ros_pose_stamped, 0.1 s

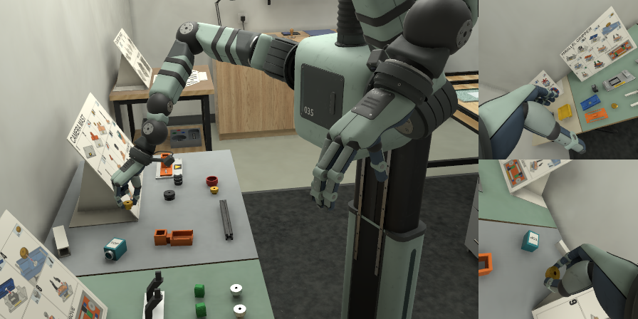R 495 -329 90, 4 3 -100, 99 10 4, 10, tips 13 23 104, 13 55 105, 5 37 53, -8 35 48. L 396 397 442, 0 0 -100, -100 0 0, 81, tips 13 10 103, 18 -89 104, 3 -89 105, -11 -90 102. Base. Camera 750 775 710, -43 -80 -42, -87 49 -3
right_pose: {position: {x: 0.4947, y: -0.3294, z: 0.0897}, orientation: {x: 0.672, y: 0.740, z: 0.023, w: 0.007}}
right_gripper: {position: 0.0101}
right_thumb: {thumb_x: 0.0128, thumb_y: 0.0235, thumb_z: 0.1041}
right_index: {index_x: 0.0131, index_y: 0.0551, index_z: 0.1052}
right_middle: {middle_x: 0.0052, middle_y: 0.0372, middle_z: 0.0535}
right_ring: {ring_x: -0.0083, ring_y: 0.0349, ring_z: 0.0482}
left_pose: {position: {x: 0.3962, y: 0.3968, z: 0.4422}, orientation: {x: 0.707, y: -0.707, z: 0.000, w: 0.001}}
left_gripper: {position: 0.0806}
left_thumb: {thumb_x: 0.0126, thumb_y: 0.0103, thumb_z: 0.1033}
left_index: {index_x: 0.0177, index_y: -0.0890, index_z: 0.1043}
left_middle: {middle_x: 0.0034, middle_y: -0.0895, middle_z: 0.1053}
left_ring: {ring_x: -0.0105, ring_y: -0.0901, ring_z: 0.1021}
base: {forward: 0.0000, left: 0.0000, turn_left: 0.000}

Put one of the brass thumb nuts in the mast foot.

right_pose: {position: {x: 0.4494, y: -0.3499, z: 0.0966}, orientation: {x: 0.661, y: 0.750, z: 0.025, w: 0.002}}
right_gripper: {position: 0.0000}
right_thumb: {thumb_x: 0.0136, thumb_y: 0.0356, thumb_z: 0.1007}
right_index: {index_x: 0.0144, index_y: 0.0432, index_z: 0.1021}
right_middle: {middle_x: 0.0052, middle_y: 0.0377, middle_z: 0.0529}
right_ring: {ring_x: -0.0083, ring_y: 0.0354, ring_z: 0.0477}
left_pose: {position: {x: 0.3964, y: 0.3961, z: 0.4420}, orientation: {x: 0.707, y: -0.707, z: 0.000, w: 0.001}}
base: {forward: 0.0001, left: 0.0001, turn_left: 0.000}
